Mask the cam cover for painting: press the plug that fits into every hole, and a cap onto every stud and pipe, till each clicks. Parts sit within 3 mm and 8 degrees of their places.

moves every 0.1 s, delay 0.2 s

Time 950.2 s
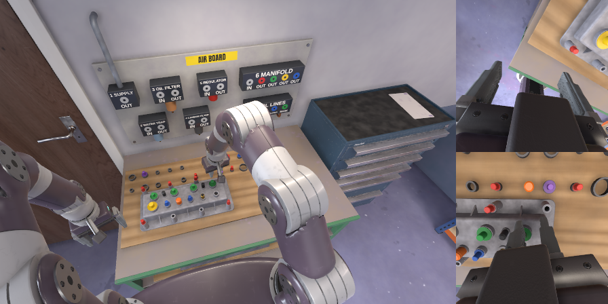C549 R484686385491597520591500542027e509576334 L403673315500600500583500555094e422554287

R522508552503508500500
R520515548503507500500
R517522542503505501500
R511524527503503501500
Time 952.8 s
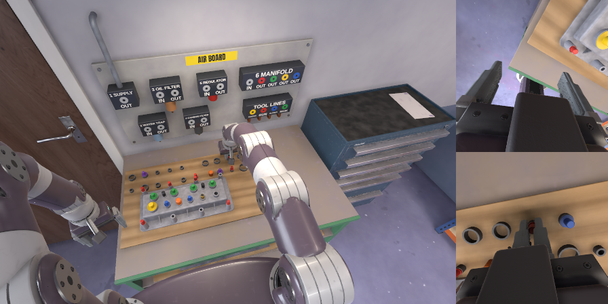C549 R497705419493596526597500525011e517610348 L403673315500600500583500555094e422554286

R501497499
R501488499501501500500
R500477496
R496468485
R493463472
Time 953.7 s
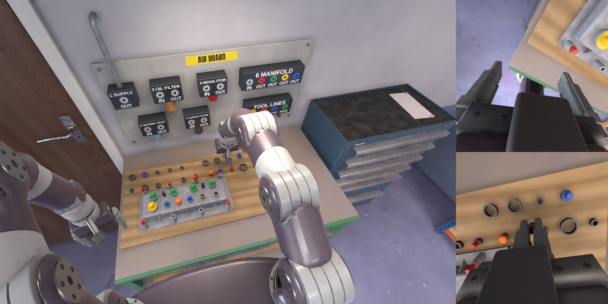C549 R494689407493596528597500524011e515589343 L403673315500600500583500555094e422554286

R491503465499498500500
R495506479
R498505490
hold
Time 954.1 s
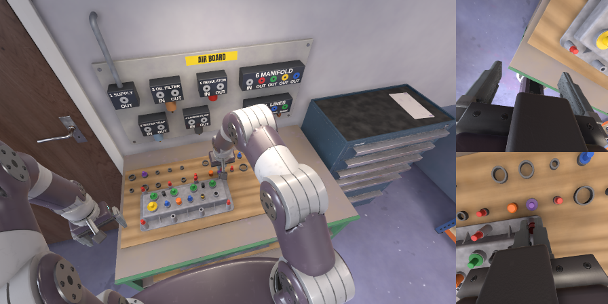C549 R489689390493596527596500527011e512579336 L403673315500600500583500555094e422554287

hold
hold
R501502498
R501506498
R500508499
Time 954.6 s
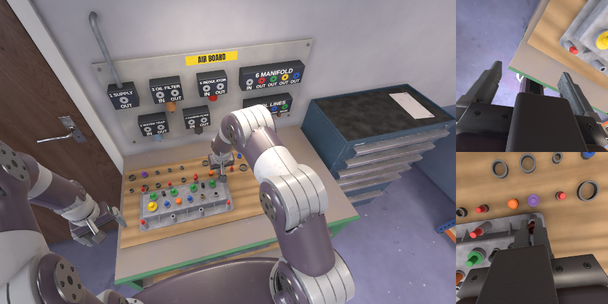C549 R489690389493596527596500527011e511579335 L403673315500600500583500555094e422554286

R500508499
R501509499
R501511499
R501515499
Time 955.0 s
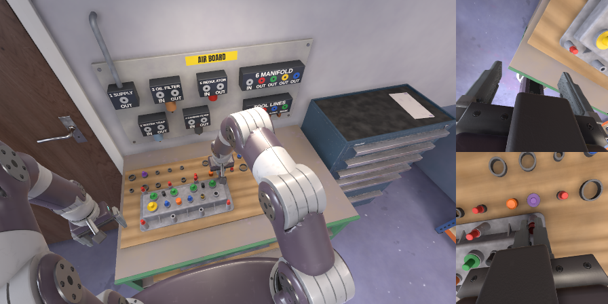C549 R488693389493596526596500527011e510581336 L403673315500600500583500555094e422554286

R501517499
R501517499
hold
hold
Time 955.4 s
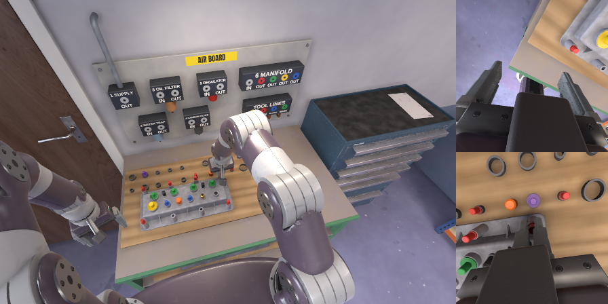C549 R488696390492596528596500527011e510584338 L403673315500600500583500555094e421554288

hold
R501505498
R501500498
R501498498
hold
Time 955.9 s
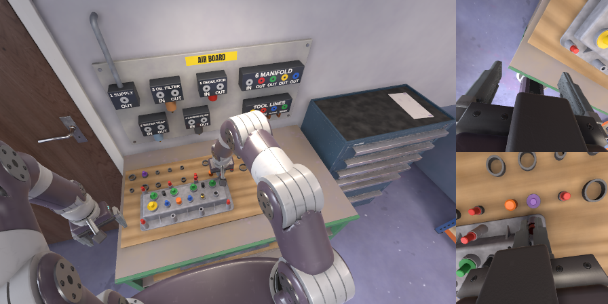C549 R488696390492596528596500527011e510584338 L403673315500600500583500555094e421554288

hold
hold
hold
R501498499500500500515
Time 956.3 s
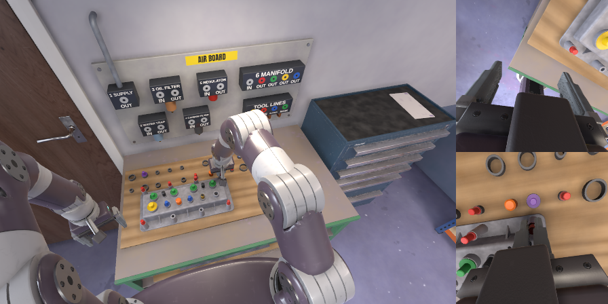C549 R489696388492596527596500527011e510583336 L403673315500600500583500555094e422554286

hold
hold
hold
R501498499
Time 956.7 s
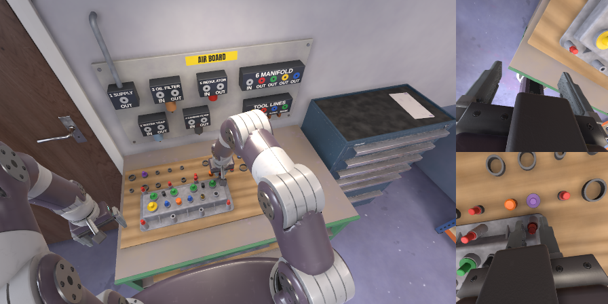C549 R489696389492596527596500527026e510583336 L403673315500600500583500555094e422554286

R501490500
R503481503
R512480516
R522485531500501500500
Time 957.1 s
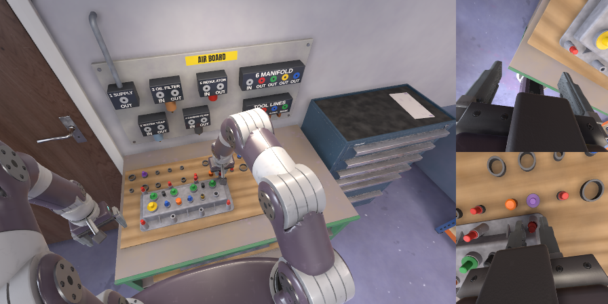C549 R489694389493596527596500527026e510582336 L403673315500600500583500555094e422554286

R528493540500502500500
R530499543500503500500
R530503543
R529506541500501500500
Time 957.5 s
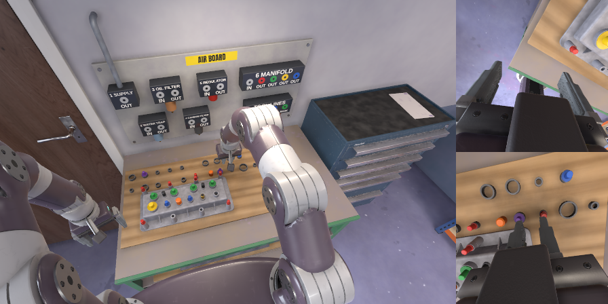C549 R497688402493596527597500526026e516582339 L403673315500600500583500555094e422554286

R526513537
R522519532
R514520520501499500500
R507517508
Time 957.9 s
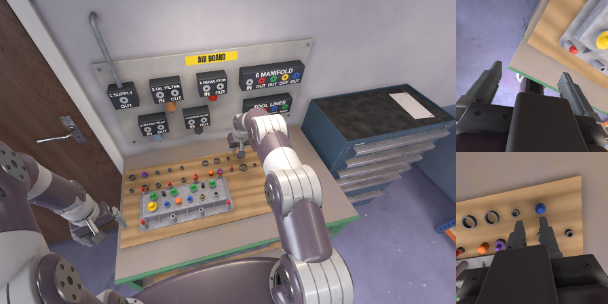C549 R508692419493596526597500524026e523595347 L403673315500600500583500555094e422554286

R502510501502499499500
hold
hold
hold
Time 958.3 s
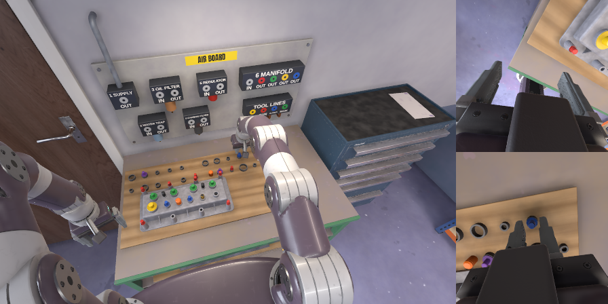C549 R511698423493596526597500526026e526605349 L403673314500600500583500555094e422554286

R499506499
R499512499
R499514499
R500511499
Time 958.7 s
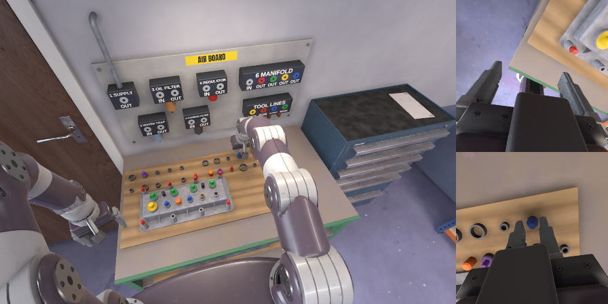C549 R511700423494596527597499526026e525606350 L403673315500600500583500555094e422554286

R500506499
hold
hold
R500499499500500501475
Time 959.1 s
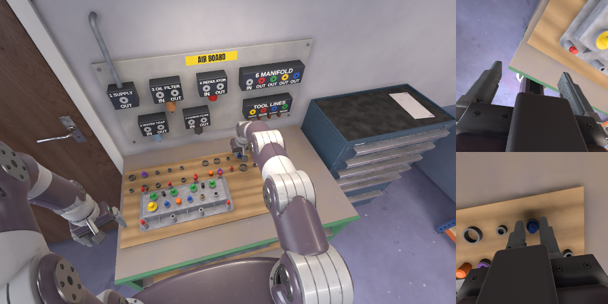C549 R511704423494596527597499526026e525611350 L403673315500600500583500555094e422554286

hold
hold
hold
R501497499
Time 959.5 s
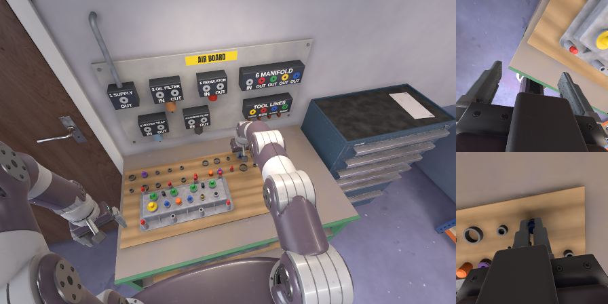C549 R510704423493596527597500526011e525611350 L403673315500600500583500555094e422554286

R501488498
R499477496
R494468485
R488464472499498499500
R484469461499497499500
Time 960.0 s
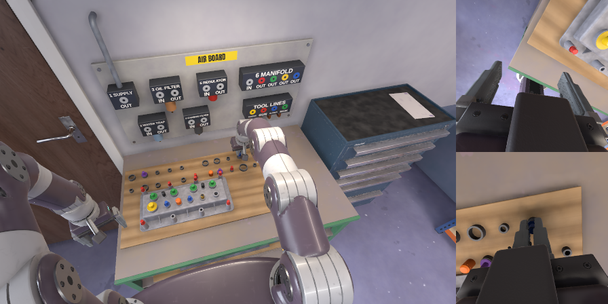C549 R510700422493596527597500526011e525606349 L403673314500600500583500555094e422554286

R481478454499497500500
R479486451499496500500
R479490450499495500500
R479493449499494500500
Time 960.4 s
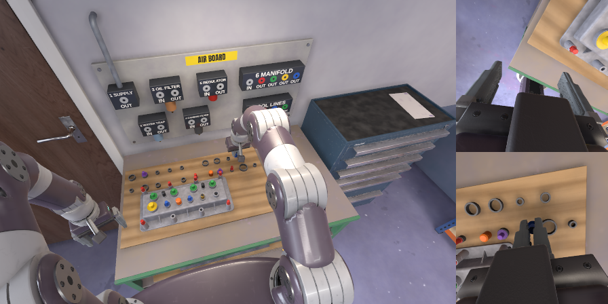C549 R504688408493596527596499529011e522585343 L403673315500600500583500555094e422554286

R478495448499494500500
R478496448499493500500
R478497448499492500500
R479499452499492501500
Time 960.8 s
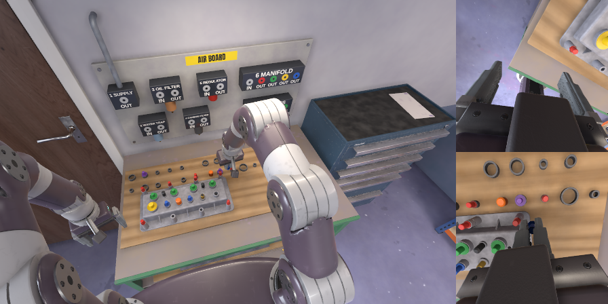C549 R496685388491596527593499536011e516573333 L403673315500600500583500555094e422554286

R481501456499493501500
R486504467499494500500
R492505480
R496504490
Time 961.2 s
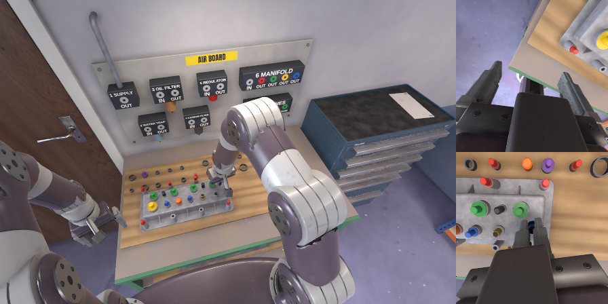C549 R488684370488596525589500545011e511567325 L403673315500600500583500555094e422554287

hold
hold
hold
R501503499
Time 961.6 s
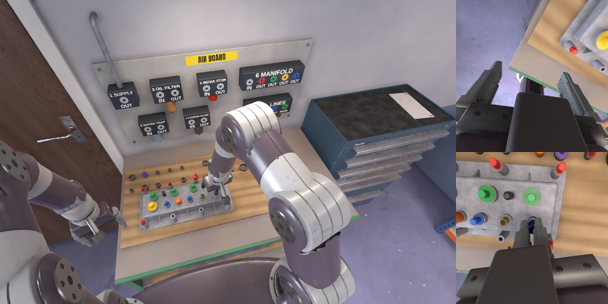C549 R485686363487596524587500548011e509568322 L403673315500600500583500555094e422554287

R501506498
R501508499
R500508499
R501510499
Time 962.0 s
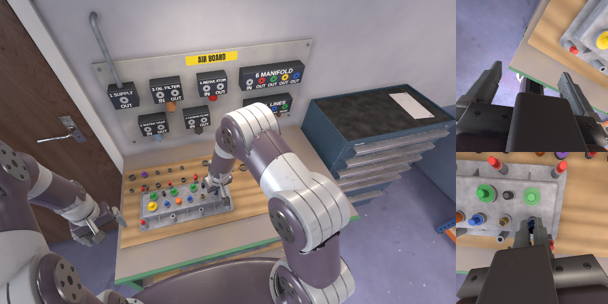C549 R485687363487596524588500548011e509569323 L403673315500600500583500555094e422554287

R501511499
R501514499
R501516499
R501514499
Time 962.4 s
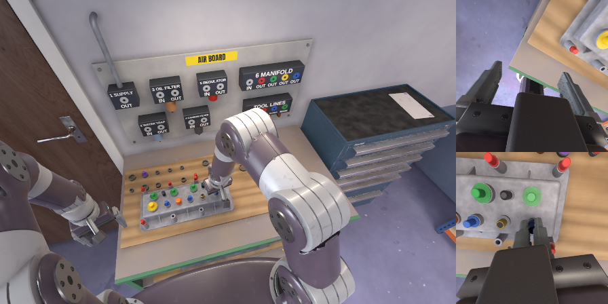C549 R485690363487596524587500548011e508572323 L403673315500600500583500555094e422554287

hold
hold
R501505499
R501500499
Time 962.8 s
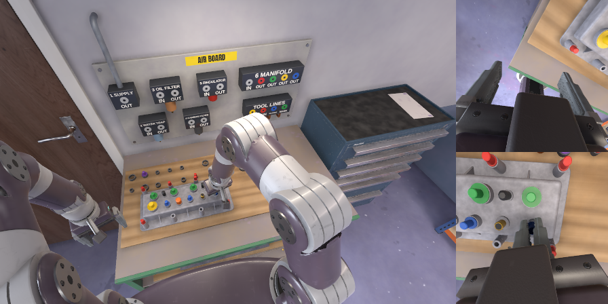C549 R484692364486596525588500548011e508575324 L403673315500600500583500555094e421554288

R501499499
hold
hold
hold
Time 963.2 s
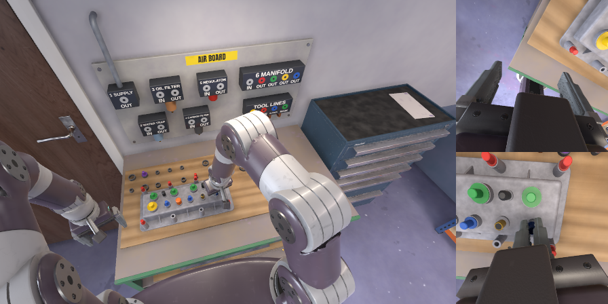C549 R485692362487596524588500548011e509573323 L403673315500600500583500555094e422554286

hold
R501499499500500500515
hold
hold
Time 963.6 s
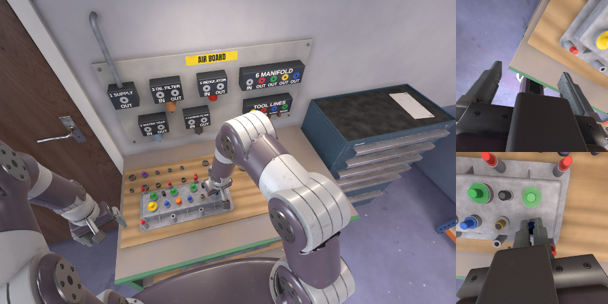C549 R485692363487596524588500548011e508574323 L403673315500600500583500555094e422554286

R501499499
R501497499
R501488501
R503480505
R510480521499503500500
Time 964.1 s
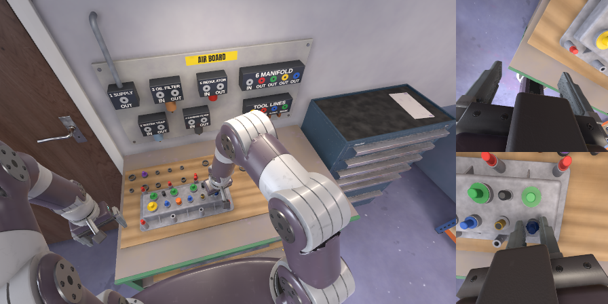C549 R485691363487596524588500548026e508573323 L403673315500600500583500555094e422554286

R518487538498506499500
R522495549498507499500
R523501551498507499500
R523506550499506499500
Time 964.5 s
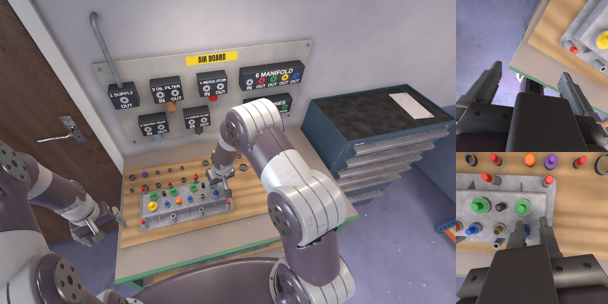C549 R488684372488597523589500545026e512569327 L403673315500600500583500555094e422554287

R523511549499506499500
R520520542499504499500
R516527533499502499500
R510527520
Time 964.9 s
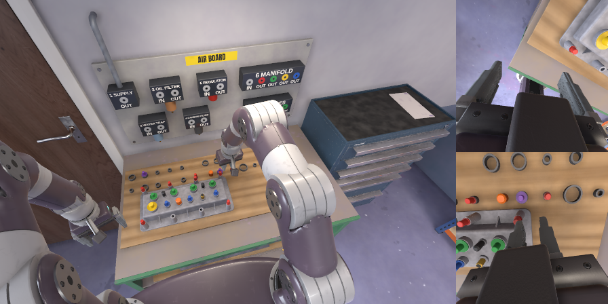C549 R497687392492597521593500537026e517578337 L403673315500600500583500555094e422554286

R505521508e500519513 Le500501500
R501511501
hold
R500500499500500500500
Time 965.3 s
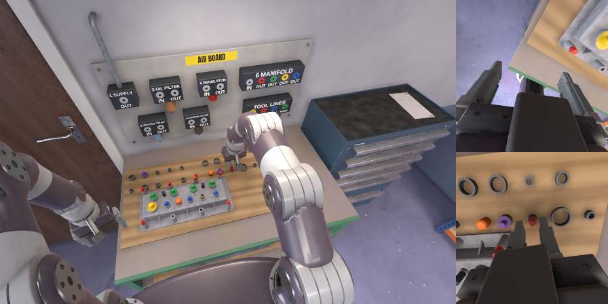C549 R502698402493598519594500535026e519591344 L403673314500600500583500555094e422555286

hold
hold
R500506499
R500511499
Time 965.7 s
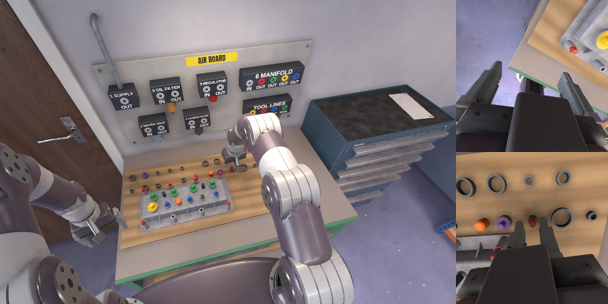C549 R502699402493598519594500535026e519592345 L403674315500600500583500555094e422555286

R500513499
R500511499
R501507499
hold
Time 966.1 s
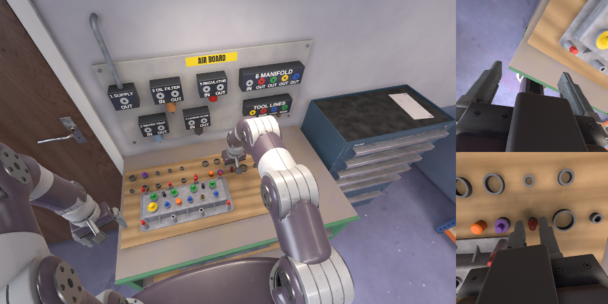C549 R501703402493598519594500535026e519595346 L403674315500600500583500555094e422555286

hold
R500499499500500500475
R500499499
hold
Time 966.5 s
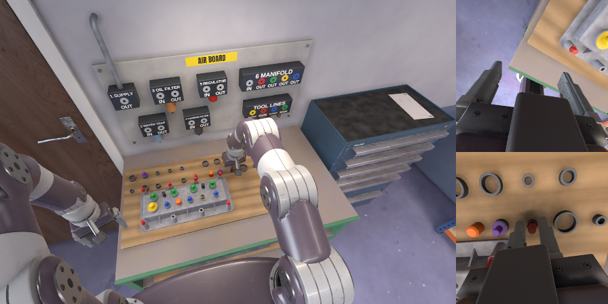C549 R501705402493598519594500535026e519597346 L403674315500600500583500555094e422555286

hold
R501497499
R501488499
R499477497
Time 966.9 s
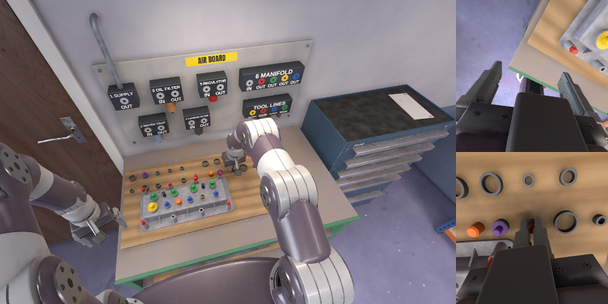C549 R501705402493598519594500535010e519597346 L403674315500600500583500555094e422555286

R494466489
R488461478500498500500
R482466466500496500500
R478477458499494500500
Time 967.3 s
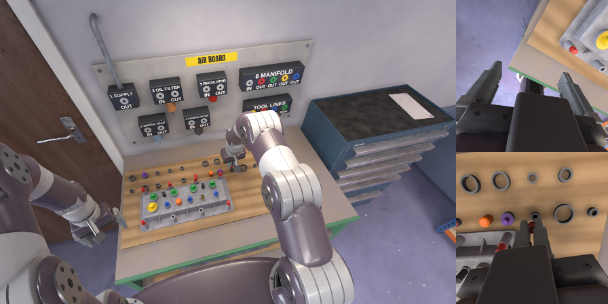C549 R500695399493598520594500535010e518589343 L403674314500600500583500555094e422555286

R475486454499493500500
R474492453499492500500
R473497451499491500500
R473499451499490500500
